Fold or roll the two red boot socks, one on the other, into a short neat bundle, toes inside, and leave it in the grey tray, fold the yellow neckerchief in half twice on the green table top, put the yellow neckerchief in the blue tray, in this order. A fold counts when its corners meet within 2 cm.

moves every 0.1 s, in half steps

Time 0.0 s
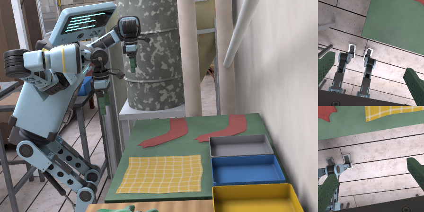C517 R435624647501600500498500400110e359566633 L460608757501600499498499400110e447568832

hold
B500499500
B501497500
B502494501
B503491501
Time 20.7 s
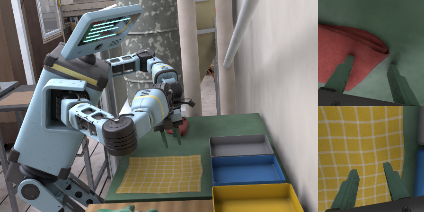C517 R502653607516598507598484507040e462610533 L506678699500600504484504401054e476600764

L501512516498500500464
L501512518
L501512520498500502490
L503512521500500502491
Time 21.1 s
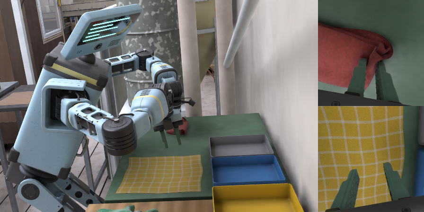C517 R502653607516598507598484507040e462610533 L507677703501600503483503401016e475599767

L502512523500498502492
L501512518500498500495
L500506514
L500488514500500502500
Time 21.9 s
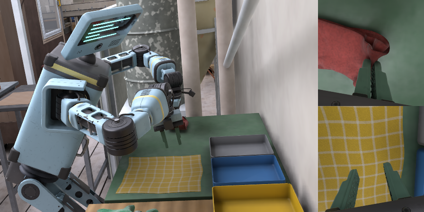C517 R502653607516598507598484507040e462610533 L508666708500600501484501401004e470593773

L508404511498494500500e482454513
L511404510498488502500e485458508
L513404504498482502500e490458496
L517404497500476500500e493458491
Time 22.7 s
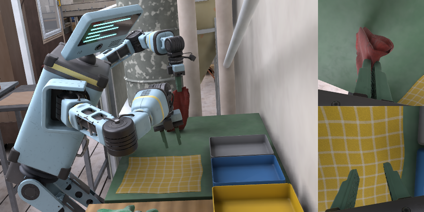C517 R502653607516599507598484507040e462611533 L514625704504600498523497403004e468574768

L527452437494446487500
L527460436492444485500
L525464437492446485500e507464448
L519470444494454487500
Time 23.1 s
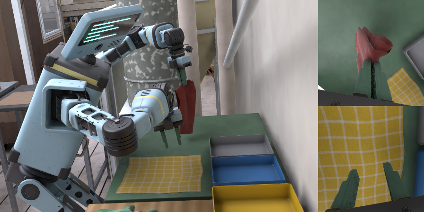C517 R502653607516599507598484507040e462611533 L519617692514599497555490417003e470566757

L516476454496462489500
L510486473497478493500
L503496492498492498500
hold
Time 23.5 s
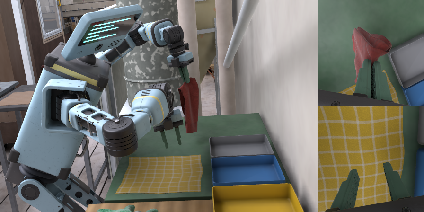C517 R502653607516598507598484507040e462611533 L522612684520598498572484432003e471563751

hold
hold
hold
hold
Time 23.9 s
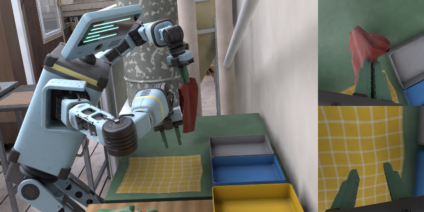C517 R502653607516598507598484507040e462611533 L522612684521598498572484432003e471563751

hold
hold
hold
hold
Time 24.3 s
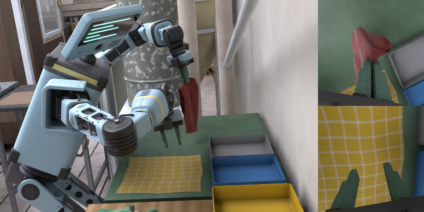C517 R502653607516598507598484507040e462611533 L522612684520598498572484432003e471563751

hold
hold
hold
hold
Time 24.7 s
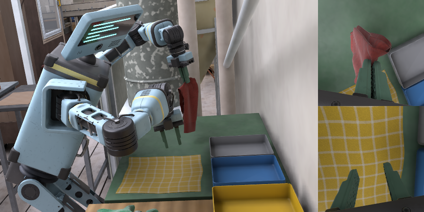C517 R502653607516598507598484507040e462611533 L522612684520598498572484432003e471563751

hold
hold
hold
hold
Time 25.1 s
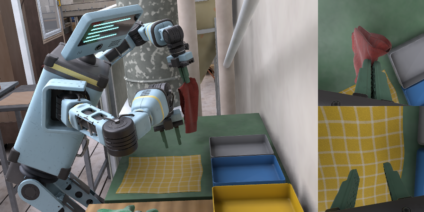C517 R502653607516598507598484507040e462611533 L522612684520598498572484432003e471563751

hold
hold
hold
hold
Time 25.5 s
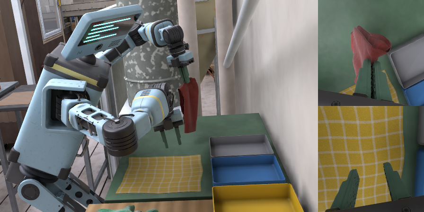C517 R502653607516598507598484507040e462611533 L522612684520598498572484432003e471563751

hold
hold
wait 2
B500498498
B499492495
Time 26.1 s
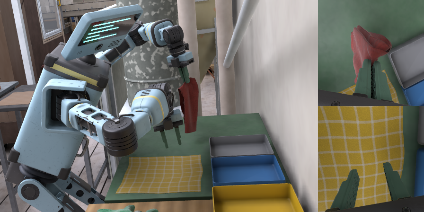C517 R502653607516599507598484506040e462611533 L522612684520598498572484432003e471563750

B498486492
B497480488
B497474484
B497470482
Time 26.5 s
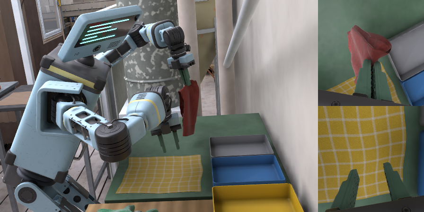C517 R499653595516599506599484503040e456611522 L522612671520598497569483430003e473563739

B496468481
B495467480
B495466479
L500498500 B496466479
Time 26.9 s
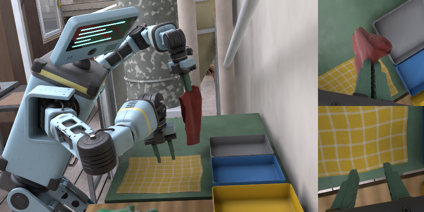C517 R494653573516598506599484497040e447611504 L521612648520598496565484426003e477563719

B496469481
B497472483
B497477486
B498482489
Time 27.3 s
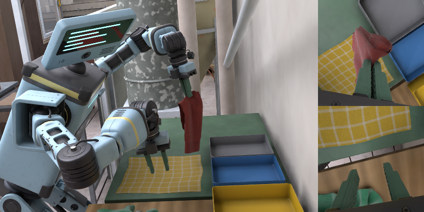C517 R488653555517598505598484492040e437611488 L520612628520598495561484422003e479563701

B498488492
B499494496
hold
hold
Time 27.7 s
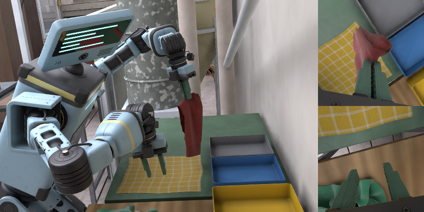C517 R487653550517598505598484490040e435611484 L519612622520598495560484421003e480563697

hold
hold
hold
hold
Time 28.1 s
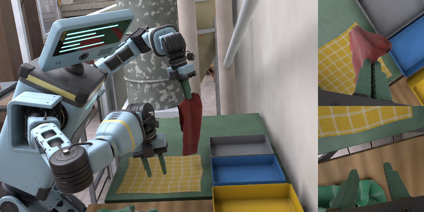C517 R487653550517598505598484490040e435611484 L519612623520598495560484421003e480563697

hold
hold
hold
hold
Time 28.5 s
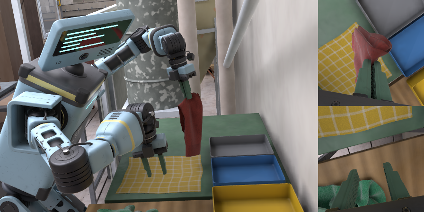C517 R487653550517598505598484490040e435611484 L519612623520598495560484421003e480563697

hold
hold
hold
hold
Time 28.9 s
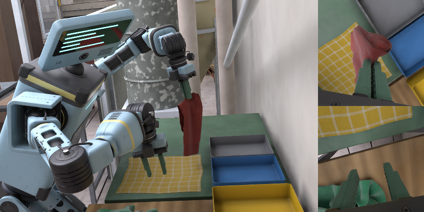C517 R487653550517598505598484490040e435611484 L519612623520598495560484421003e480563697

hold
hold
hold
hold
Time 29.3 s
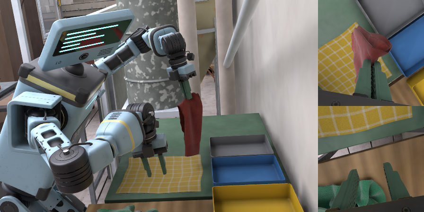C517 R487653550517598505598484490040e435611484 L519612623520598495560484421003e480563697

hold
hold
hold
hold
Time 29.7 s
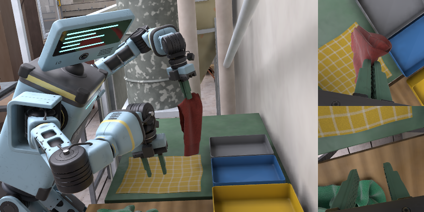C517 R487653550517598505598484490040e435611484 L519612623520598495560484421003e480563697

hold
hold
hold
hold
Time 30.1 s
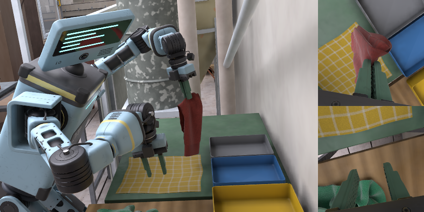C517 R487653550517598505598484490040e435611484 L519612623520598495560484421003e480563697

hold
hold
hold
hold
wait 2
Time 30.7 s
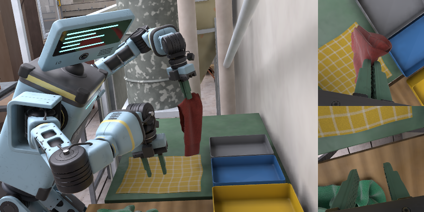C517 R487653550517598505598484490040e435611484 L519612623520598495560484421003e480563697

L518500511494474499500
L535500522490450498500
L542500527488442498500
L542502527488440496500e497496506
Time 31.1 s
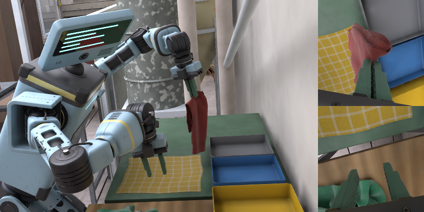C517 R487653550517599505598484490040e435611484 L527612628523597495583478449003e480564698

L542504527488438496500e498494502
L547506524488440496500e500500498
L558524520492452499500e510514487
L567540511494466499500e518528479
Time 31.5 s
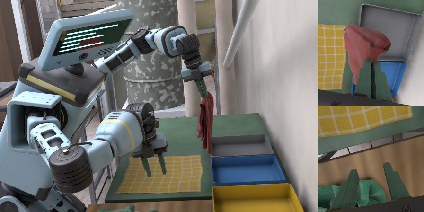C517 R487653550517598504598484490040e435611484 L538616632525597498596475487003e480565698

L568550503496482497500e523536471
L565556497e521540469
L566554495499500494500
L568554495500500490500
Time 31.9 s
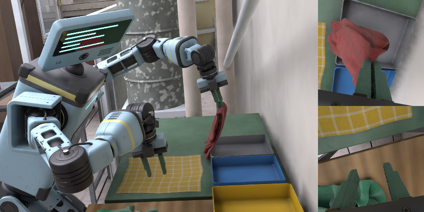C517 R487653550517598504598484490040e435611484 L553628632528596498596472492003e485573691

L570554493498500486500
L570552491499502484500
L568556493499502484500
L564560494499500484500
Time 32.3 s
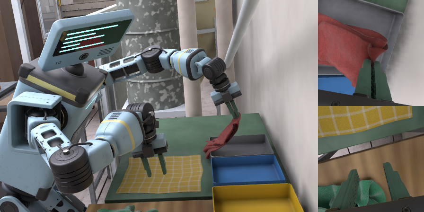C517 R487653550517598504598484490040e435611484 L568640631538592497592462492003e489584683

L560562494499500484500e510546465
L550562494498500486500e508542467
L512560498499502494500
L469556503501502504500
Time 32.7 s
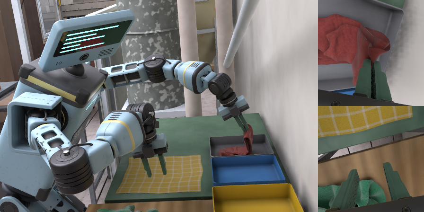C517 R487653550517599505598484490040e435611484 L574654630544590496590456492003e490593678

L440550506501500516500
L428552506502500525500
L434556505502500527500
L447558503502500527500
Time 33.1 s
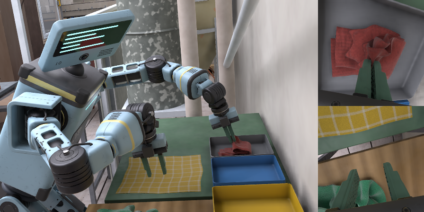C517 R487653550517598505598484490040e435611484 L560665631528596497596472492003e491595684

L459552503502500523500e504522490
L469540503501500516517
L477520502500500510500
L484506501501500504532
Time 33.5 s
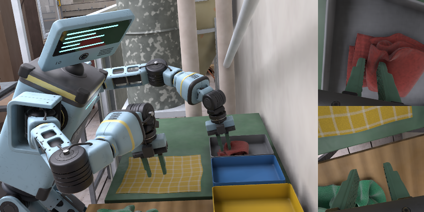C517 R487653550517599505598484490040e435611484 L554672632517598498598483491027e491599684

L488494502
L488494502
L492488501
L498482500
